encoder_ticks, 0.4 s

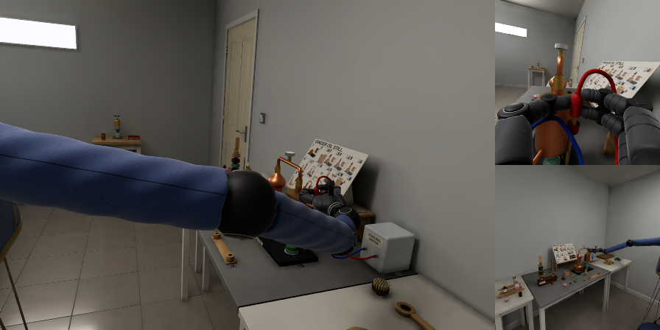R joints 82 15 -118 47 41 38 -165, 1093 134 299, 20 98 2, 98 -21 8, 11, tips 0 -19 159, 15 15 159, -15 15 159. Torso joints 726. Base. Camera 429 -844 656, 36 90 -23, 93 -35 7
2987,2214,701,2582,2518,2486,169,11,0,-19,159,15,15,159,-15,15,159,726,0,0,2048

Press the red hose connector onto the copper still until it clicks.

2983,2201,667,2559,2563,2472,202,0,0,8,139,15,-7,148,-15,-6,148,727,0,0,2048
